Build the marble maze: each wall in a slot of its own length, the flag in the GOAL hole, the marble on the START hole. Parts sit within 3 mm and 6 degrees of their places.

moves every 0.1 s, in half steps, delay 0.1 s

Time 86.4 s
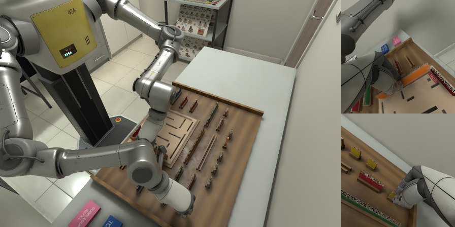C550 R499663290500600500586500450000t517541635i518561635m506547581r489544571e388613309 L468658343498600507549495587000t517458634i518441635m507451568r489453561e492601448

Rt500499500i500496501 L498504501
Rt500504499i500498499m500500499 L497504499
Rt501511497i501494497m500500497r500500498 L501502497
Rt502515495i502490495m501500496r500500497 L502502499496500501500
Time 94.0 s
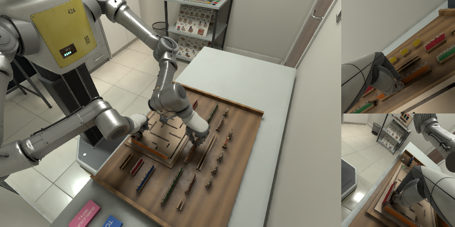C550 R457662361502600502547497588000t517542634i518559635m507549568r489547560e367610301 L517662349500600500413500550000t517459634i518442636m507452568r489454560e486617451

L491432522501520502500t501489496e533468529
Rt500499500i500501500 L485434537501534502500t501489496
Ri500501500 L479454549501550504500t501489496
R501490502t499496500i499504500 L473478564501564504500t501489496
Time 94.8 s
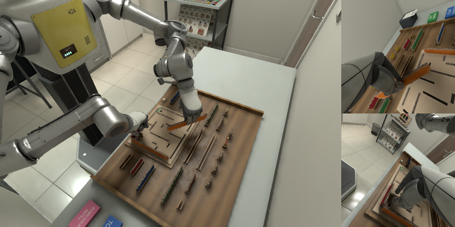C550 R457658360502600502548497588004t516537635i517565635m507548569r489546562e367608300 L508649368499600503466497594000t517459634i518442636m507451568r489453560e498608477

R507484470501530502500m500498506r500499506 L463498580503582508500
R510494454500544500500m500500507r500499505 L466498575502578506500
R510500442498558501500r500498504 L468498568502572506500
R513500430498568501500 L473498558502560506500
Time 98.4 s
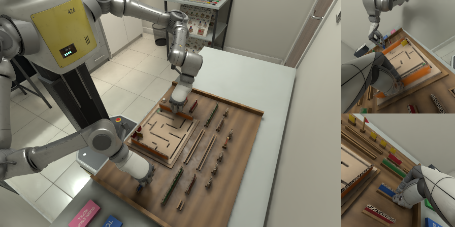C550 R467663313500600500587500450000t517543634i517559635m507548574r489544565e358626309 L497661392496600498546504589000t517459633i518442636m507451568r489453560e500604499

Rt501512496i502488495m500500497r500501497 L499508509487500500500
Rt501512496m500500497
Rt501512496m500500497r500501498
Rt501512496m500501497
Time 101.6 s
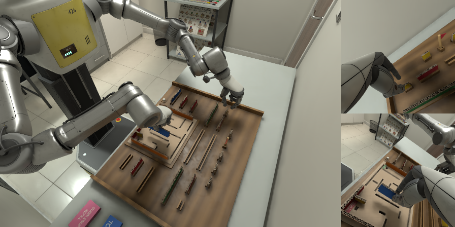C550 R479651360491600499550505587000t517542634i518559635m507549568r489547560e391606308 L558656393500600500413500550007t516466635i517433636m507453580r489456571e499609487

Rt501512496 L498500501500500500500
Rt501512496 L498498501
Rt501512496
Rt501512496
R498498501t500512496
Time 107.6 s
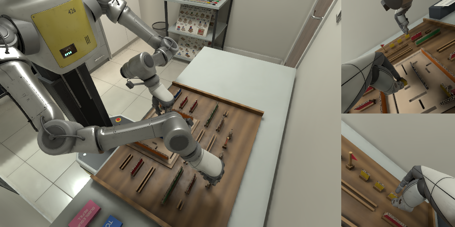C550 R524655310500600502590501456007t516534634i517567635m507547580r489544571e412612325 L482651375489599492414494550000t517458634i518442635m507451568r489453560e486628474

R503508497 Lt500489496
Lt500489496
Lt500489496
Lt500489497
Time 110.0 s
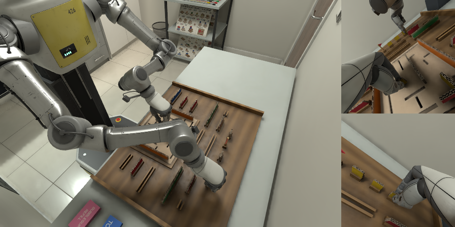C550 R526663308500600500587500450000t517541634i518558636m507547574r489544565e415614330 L481662375505600498415505552000t517458634i518442635m507451568r489453560e483631472

Rt501512496m500500497r500501497 Lt500489496
Lt500489496
R497488503t501512496m500500497r500501498 Lt500494499i501507498
R495472504500498500500 L498498501t500500501i500500501
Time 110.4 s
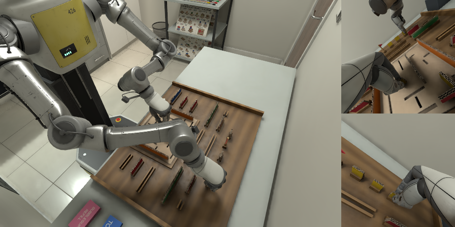C550 R526663308500600500587500450000t517541634i518558636m507547570r489545562e415614330 L481662375506600498415506552000t517458634i518442635m507451568r489453560e483631472

R487450511500490500500t501512496m500501498r500502499 Lt500501500i500499500
R475432519503480501500e479478463
R458432533503466503500e463480451 Lt500501499i500499499
R442454547505450503500e451490449
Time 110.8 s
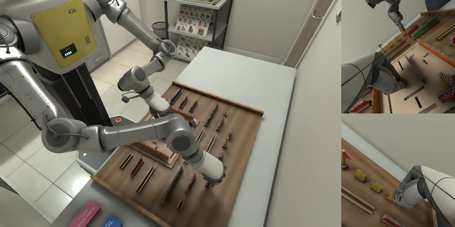C550 R524655310500600500590500456000t517541634i518558636m507548568r489547560e412612325 L481662375505600498415506552000t517460634i517440636m507451568r489453560e483631472

R425480559506436504500 L501490502t499504500i499496500
R413492569506426506500 L501474502
R407496575509420508500 L501464504t500502500m500500502r500501502
R406498578509416508500 L504464505i500498500m500501505r500503506e515482495
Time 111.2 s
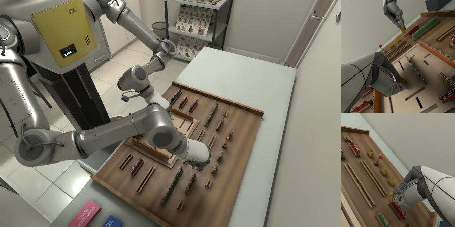C550 R510649322497600502600503496000t517541634i518558636m507548568r489547560e399611315 L481660375505600498415506552003t516463634i517437635m507451568r489453560e483630472

R404500579509416508500 L518472517t500502500i500497500m500502508r500503507e518480511
R405498581509416508500 L544484536501498502500m500501504r500502507e522482539
R412498576509422508500 L570494559501498504500m500502505r500501505e524482570
R420498571509428508500 L595498576501498504500t500501500m500501504e527476592
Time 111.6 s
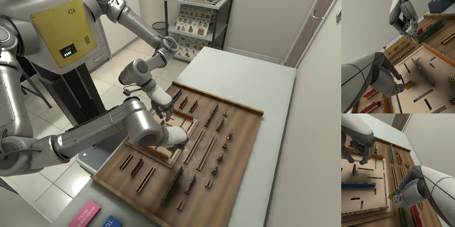C550 R491649337492600502585506552000t517541634i518558636m507548568r489547560e389610308 L485655378505600498415505552005t516465634i517434636m507453574r489456568e487627475

R433498558508440506500 L607500586501498504500r500500502e526470603
R448500545506454504500 L612500589501498504500m499500502e522466602
R465504529504470505500 L601498582501498504500m499499502e515466590
R482508515503484503500 L584498569e509470571
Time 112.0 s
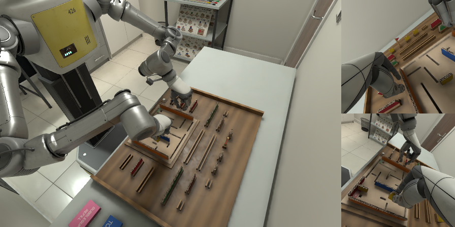C550 R477649349488599502556505583000t517541634i518558636m507548568r489547560e387609307 L506655394502600499414502551005t516465634i517433636m507454578r489457571e492621495

R492508507 L558502548501498502500
R495504504501498502500 L532508525
L510508509
hold
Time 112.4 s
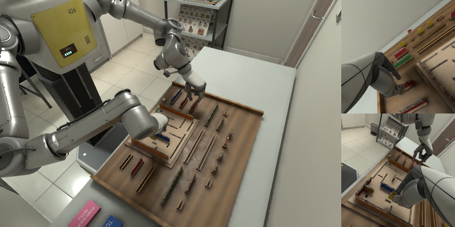C550 R474651351487599502550505587000t517541634i518558636m507548568r489547560e387609307 L520656404500600500413500550006t516465634i517433636m506453580r489457571e493617506

L498498501
L498498501
hold
R499506503 L498506501
R499518503502500499500 L499520503
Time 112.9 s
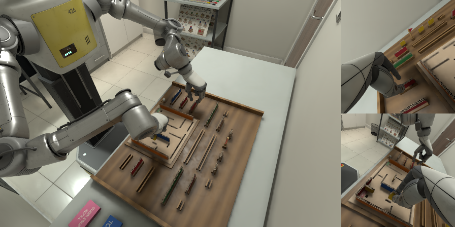C550 R474650351486599502549505587000t517541634i518558636m507548568r489547560e387609307 L520657404500600500413500550006t516465634i517433636m506453580r489457571e493617506

R499526504 L499530503t500498500i500504500
R499528503 L499528503t500496500i500505500
R499526503498500501500 L498522501i500506500
R499522503494500502500 L499512503t501497501i501506500
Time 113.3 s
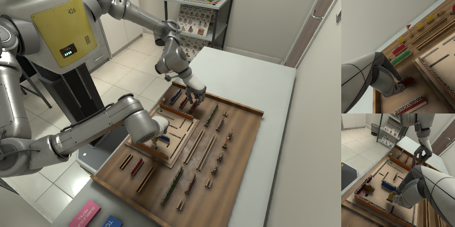C550 R475656352486599503549505587000t517541634i518558636m507548568r489547560e387612308 L520662405500600500413500550002t516463634i517437636m506453580r489457571e491620506

R499516503494500502500 L498504501t501497501i501506500
R499510503 Lt501496500i501506499
R501506502 Lt500498499i500503499
R503504503499500498500 Lt501494498i501506498r500500499
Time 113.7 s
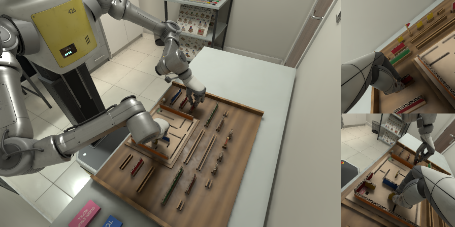C550 R475659352485599500549507587000t517541634i518558636m507548568r489547560e388613309 L520664405500600500413500550000t517461635i518442636m506453580r489457571e491621506

R503502503499500496500 Lt501489496i502510496m500500497r500500497
R501500502500500494500 Lt501486495i502514495
R494502500502500487500 Lt501486496i502513495m501500496r500500497
R489504497506500479500 Lt501487496m501500497r500500497
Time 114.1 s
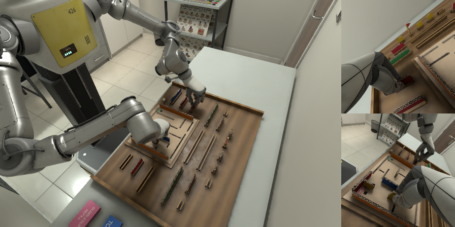C550 R476660352488599500549506587000t517541634i518558636m507548568r489547560e387614310 L520664405500600500413500550000t517459634i518443636m506453577r489457568e491621506

R484508497507500477500 Lt501487496m500500497r500500497
R486510496506500481500 Lt501487496m500500497r500499497
R491508497507500489500 Lt501487496m500500497r500499497
L501498502t501487496m500500497r500499497
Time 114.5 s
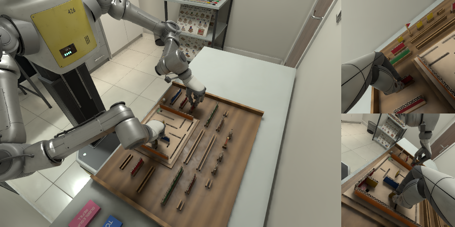C550 R474662352502600504550495587000t517541634i518558636m507548568r489547560e379618308 L520663405500600500413500550000t517459634i518443636m507453573r489456565e491621506

Lt501487496m500500497r500499497
Lt501487496m500500497
Lt501487495m500499497r500499498
Rt500506498i501494498 L498490501t501487495r500499499
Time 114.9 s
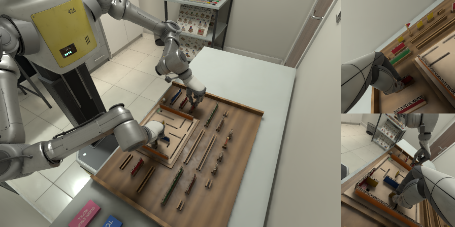C550 R474662352503600506550494587000t517541634i518558636m507548568r489547560e377619308 L520663405500600500413500550000t517459635i518443636m507453569r489455561e491621506

R498498501t500501500i500499500 L498474501t501487496r500499499
Rt500499500i500501500 L492452490t501487496
L482434472503500501500t501487496e523472463
Rt500499500i500501500 L466436442505500503500t501487496e526474428
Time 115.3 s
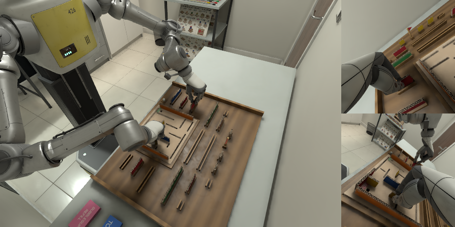C550 R474662352503600506550494587000t517540634i517559636m507548568r489547560e377619308 L519657403500600500413500550000t517459634i518443636m507452568r489454560e492619506

Ri500501500 L449452410507500502500t501487496e518486391
R498492501t499496499i499505499 L439478394507500502500t501487495e505498372
R498478501t499495499 L442492395507500502500t501487495
R502466499499502498500t499497500m500500502r500499502 L454500420507500502500t501487496
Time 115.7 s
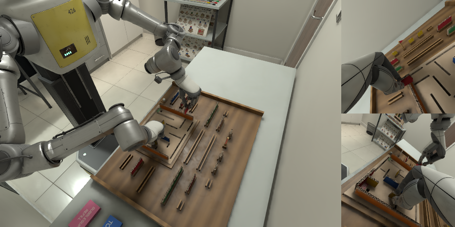C550 R474661351502600506550494587001t516538634i517562635m507548568r489547560e377618308 L509649385498600504413496550000t517459634i518443636m507452568r489454560e495616487

R508462497500508500500i500503501m500500504r500498505 L473504456t501487496
R521470493500518500500t500499501i500503501m500499504r500499506 L489506485t501487496
R539484485499530503500m500499508r500499506 Lt501487496
R558496476499542503500r500499505 L499500503t501487496
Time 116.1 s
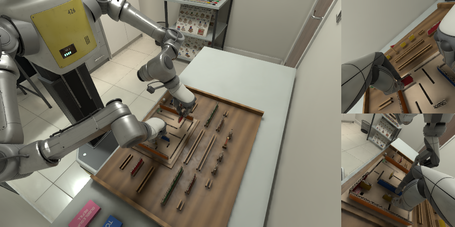C550 R477655350503600505557494582006t516535634i517566636m507548572r489545566e378616307 L504650377498600507413495549000t517459634i518443636m507452568r489454560e494616473

R575500466499556503500m500501504r500498504 Lt501487496
R587500458498568501500m500500502r500499503 Lt501487495
R597498455498574501500m500500502 Lt501487495
R602496453496578501500 Lt501487495
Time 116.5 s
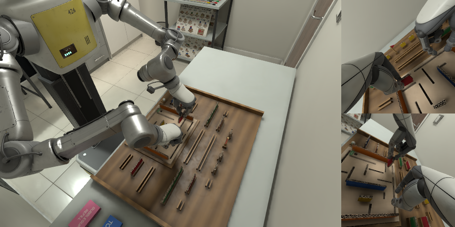C550 R493655342502600504585496552007t516534635i517567636m507547578r489544571e384617310 L504651377498600507413495549000t517459634i518443636m507452568r489454560e493616473

R604498452496580501500m500500502 Lt501487496
R604498452496580501500 Lt501487496
R602498453496578501500 Lt501487496
R595498457496574501500 Lt501487496
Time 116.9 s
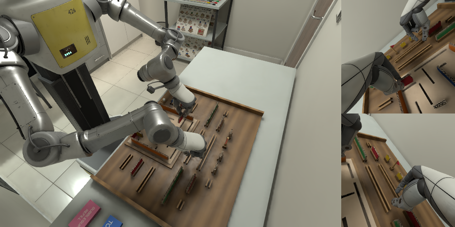C550 R514655331501600503600499500007t516534635i517567636m507547580r489544571e399619320 L504651377498600507413495549000t517459634i518443636m507452568r489454560e493617473

R584498461494566500500 Lt501487496
R568498469494554500500 Lt501487496
R547498478496540499500 Lt501487496
R529502486496526499500 Lt501487496
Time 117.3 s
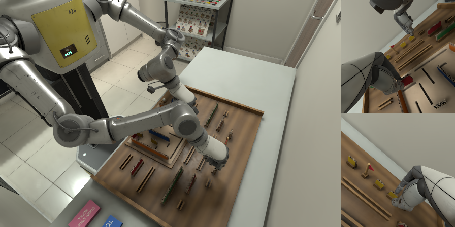C550 R530655323500600501591501458007t516534635i517567636m507547580r489544571e417615333 L505651377498600507413495549000t517459634i518443636m507452568r489454560e493616473

R514508491497514499500 Lt501487495
R506506498497506499500 Lt501487495
R497504499 Lt501487496
Lt501487496
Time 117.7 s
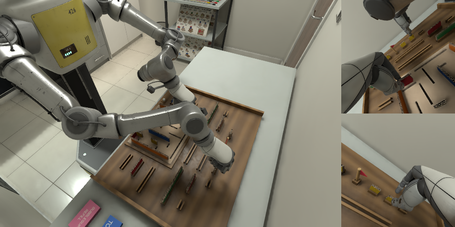C550 R534656322500600500587500450007t516534635i517567636m507547580r489544571e422612338 L504651377498600507413495549000t517459634i518443636m507452568r489454560e493617473

Lt501487496
Lt501487496
R498506501 L500506500t501487496
R498520501 L501518497503496501500t501487496
R498528501t501504500i500495500 L501526497t501487495
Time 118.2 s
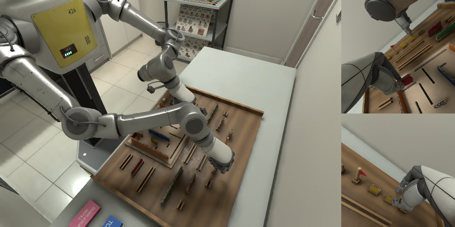C550 R533657321500600500587500450007t516534635i517567636m507547580r489544571e422613338 L505651377498600507413495549000t517459634i518443636m507452568r489454560e493617473

R496528501t501506500i500493500 L500526500t501487495
R496520501i501493500 L501524502503500501500t501487496
R497510503t501505500i501493500 L502522506503498503500t500487496
R498502501t501505500i501494499 L504518505504498505500t500487496
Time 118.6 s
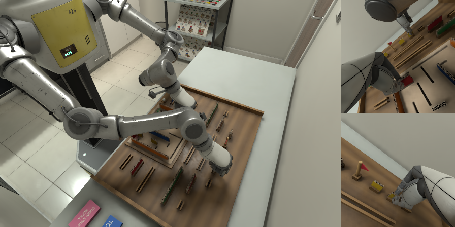C550 R533663321500600500587500450000t517539635i517561636m507547580r489544571e422615340 L505657377497600509412493548000t517459634i518443636m507452568r489454560e492619473

Rt500501499i500496499 L501512502501500504500t501487496
Rt501506497i501493497m500500499r500500499 L499506498t501487496
Rt501511496i502488496m500500496r500500497 L499502496t500487495
Rt501514495i502487495 L499500498497500499500t500487495
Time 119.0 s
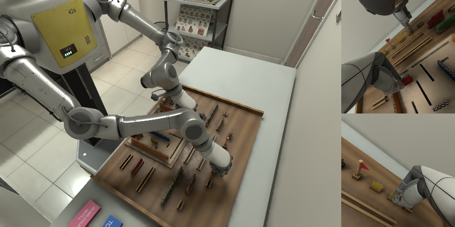C550 R533663321500600500587500450000t517540634i518558636m507547580r489544571e422615340 L506660377494599510412490547000t517459634i518443636m507452568r489454560e491620472

Rt501514496m500500497r500500497 L499500498497500497500t500487496
Rt501513496m500500497r500500497 L497504503492500494500t500487496
Rt501513496m500500497r500500497 L492506507488500489500t500487496e497512522
Rt501513496m500500497r500501497 L491508510485500488500t500487496
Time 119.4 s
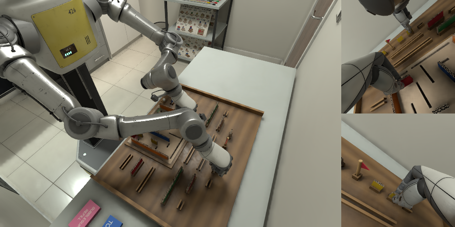C550 R533663321500600500587500450000t517541634i518557636m507547576r489544567e422615340 L506660376496600507412493547000t517459634i518443636m507452568r489454560e491621473

Rt501513496m500500497r500501497 L492510509488500489500t500487496
Rt501513496m500500497r500501497 L496508506493500492500t500487496
Rt501513495m500500497r500501497 L497504503t500487495
Rt501513495m500500497 L496500501499500498500t500487495
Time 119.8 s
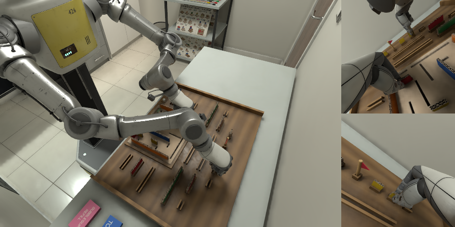C550 R533663321500600500587500450000t517541634i518558636m507547572r489545563e422615340 L505662378503600499412503548000t517459634i518443636m507452568r489454560e490624478

Rt501513496m500501497r500501498 L498500501t500487496
Rt501512496r500501499 Lt500488496
Rt501513496 Lt500494498i501507498
Rt501513496 L498498501t500499500i500499500
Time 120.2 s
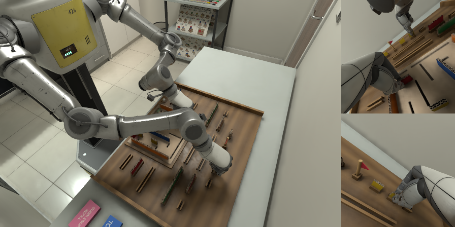C550 R533663321500600500587500450000t517541634i518558636m507548568r489546560e422615340 L505662378504600499412504548000t517459634i518443636m507452568r489454560e490624479

R496490501t501513496 Lt500501500
R496474501t501513496 Li500499500
R492454501t501513495 Lt500501500
R483432499t501513495 Li500499500
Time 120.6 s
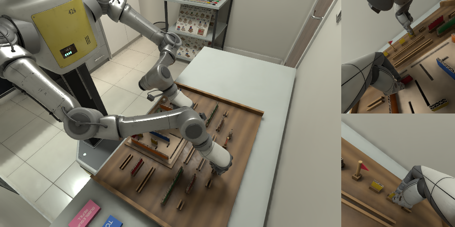C550 R533661321500600500587500450000t517541634i518558636m507548568r489547560e422615339 L505662378504600499412504548000t517461634i518441636m507452568r489454560e490624479

R461434496499500503500t501513495e477490461 L498490501t499505499i499495499m500500501r500500501
R434452493t501512496 L498476501t499505499i499493499m500502504r500502505
R408476495497500505500t501512496 L498464501t499503500i499495500m500501508r500503507
R384490501498500507500t501513496 L498462501m500500505r500503507
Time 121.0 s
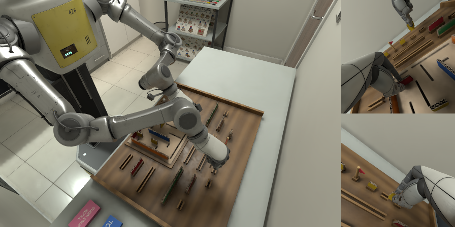C550 R526650321500600499587500450000t517541634i518558636m507548568r489547560e416614332 L505660378504600499412504548003t516465634i517437635m507452570r489454562e490623478

R376498514496500508500t501513496 L506472500i500498500m500500503r500501506
R375502529496500508500t500513496 L525484500i500498500m500500502
R382502546497500509500t500513496e430536479 L559494499501500502500e514476504
R391500560497500509500t500513495e443530487 L597500499501502504500m500500502r500500501e520466504
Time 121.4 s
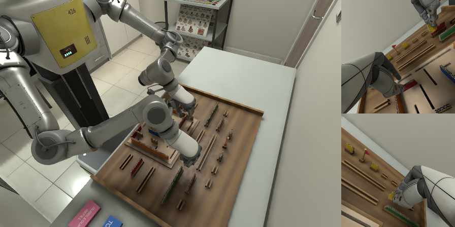C550 R503649323497600496587501450000t517541634i518558636m507548568r489547560e399624323 L507655377504600499412504548006t516466634i517434635m507453576r489457570e492621478

R403500570495500510500t500513495 L624500498m500500502e521460499
R417502579497500509500t500513495 L636498497499502503500m500500502e520460489
R434502575496500508500t500513496 L630496497499502503500m500500502e517462482
R453502562498500507500t500513496 L615498497m499500502e513468475
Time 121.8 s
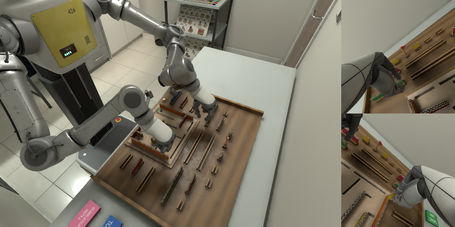C550 R483649336492599493586503450000t517541634i518558636m507548568r489547560e388630322 L530655376501600500413501549006t516465634i517433636m507453578r489457571e496613477

R470504544t500513496 L583500497498502501500t500501500
R486508526t500513496 L546504499m500500501
R493508511t500513495 L515506501
Rt500513495
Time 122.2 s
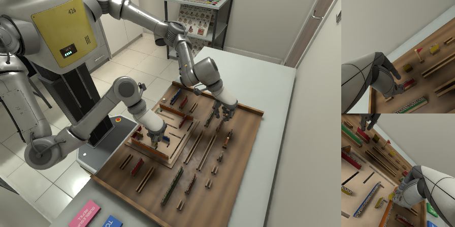C550 R476650346490599492586505450000t517541634i518558636m507548568r489547560e387634325 L548656375499600500413499550007t516466634i517433636m506453580r489457571e498608473

R496500501t500513495 L498500501
Rt500513496
Rt500513496
R501504502498500501500t500513496 L499506503
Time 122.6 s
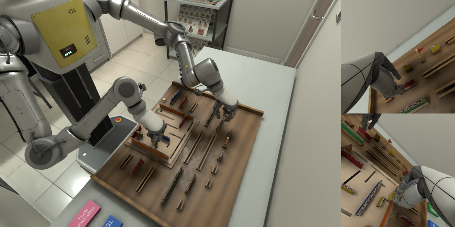C550 R476650346489599492586505450000t517541634i518558636m507548568r489547560e387634325 L548657375500600500413500550007t516466634i517433636m507453580r489457571e498608473

R503516501497500499500t500513496 L499520503
R504526499497500499500t500513495 L499530503t501496500i500504500
R500528500t500513495 L498530501t501495500i500505500
R498524501t500513495 L498520501t501495500i500505500
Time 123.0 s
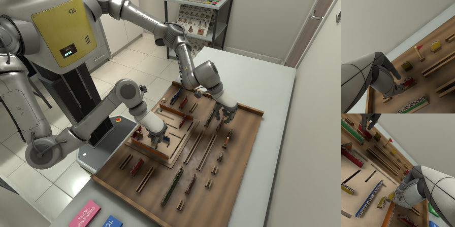C550 R476653346489599491586504450000t517541634i518558636m507548568r489547560e386635326 L548660376500600500413500550006t516466634i517433636m507453580r489457571e497610473

R497522499501502504500t500513496 L498510501t501495500i501506500
R497518497504502505500t500513496 Lt501496500i501505500
R497512499t500513496 Lt501496500i501506500
R500506500t500513496 Lt500498499i500503499
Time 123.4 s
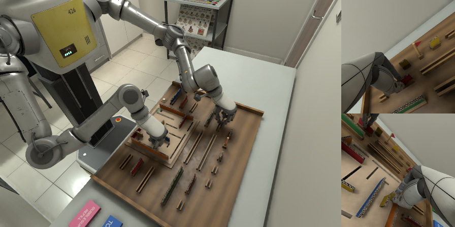C550 R476658345487599492586507449000t517541634i518557636m507548568r489547560e385637327 L548663375500600500413500550000t517460635i518440636m507453580r489457571e496612473

R503502501t500513495 Lt501494498i501507497m500500499r500500499
R503502501501500497500t500512496 Lt501489496i502512495m500500496r500500497
R501502502502500493500t500512496 Lt502484494i502510495
R496504499504500486500t500512496 Lt502484495m500500496r500500497
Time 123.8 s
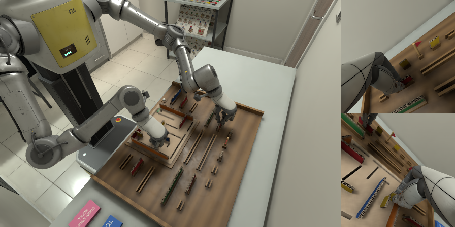C550 R477659345488599493586507449000t517541634i518558636m507548568r489547560e385637327 L548663376500600500413500550000t517461635i518444636m507453579r489457570e496612473

R489508497506500479500t500512496 Lt502485495m500500497r500500497
R484512497505500477500t500512496 Lt501488496i502512495m500500497r500500497
R485512499504500480500t500512496 L498498501t501489496m500500497r500499497
R490506501500500487500t500512496 Lt501489496m500500497r500499497
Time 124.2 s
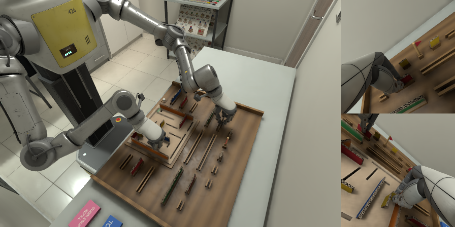C550 R476661345500600496586498449000t517541634i518558636m507548568r489547560e377640327 L548664376500600500413500550000t517458634i518441636m507453574r489457566e496612473

R494502502t500512496 Lt501489496m500500497r500499497
Rt500512496 Lt501489496m500500497r500499497
Rt500512496 Lt501489496m500499497
Rt500512496 Lt501489496r500499499
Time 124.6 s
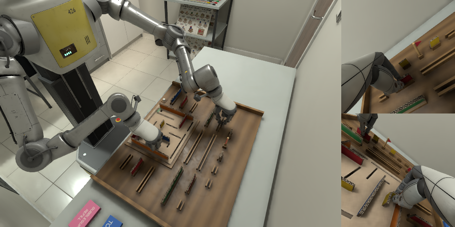C550 R475662345505600496586493449000t517541634i518558636m507548568r489547560e373642327 L548664376500600500413500550000t517458634i518441636m507453570r489455562e496612473

Rt500506498i501493498 L499488503t501489496m500499498r500498499
R498498501t500499500i500499500 L499470503t501489496i502513495m500499499
Ri500501500 L485448499t501489497
L461430496t501489497
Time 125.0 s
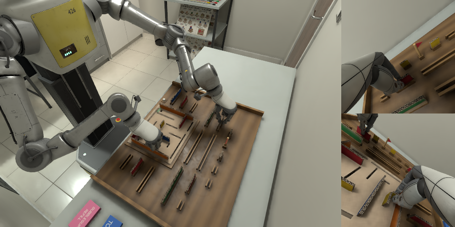C550 R475662345505600496586493449000t517540634i517558636m507548568r489547560e373642327 L548661376500600500413500550000t517458634i518441636m507452568r489453560e496611473

Rt500500499i500501500 L424434494499500504500t501489496e509484508
Rt500499500i500501500 L387458491498500507500t501489496e500502506
R498490501t499495500i499505499m500500501 L368484490499500509500t501489496e491518499
R498474501t499495500i499507499m500500502r500498505 L368498490501500508500t501489496
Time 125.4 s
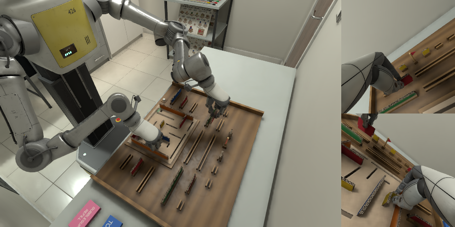C550 R475662345505600496586493449000t517539634i517560636m507548568r489547560e373642327 L535650374498600499413499550000t517458634i518441636m507451568r489453560e498609476

R504450492i499505500m500499507r500497507 L398502492501500508500t501489496
R511424477502500499500t500500501m500499505r500497507e533464472 L439508495t501489496
R526420451503498501500t500499500i500502500m500499507r500499506 L474508498t501489496
R540436419503498503500m500500506 L492506501t501489496
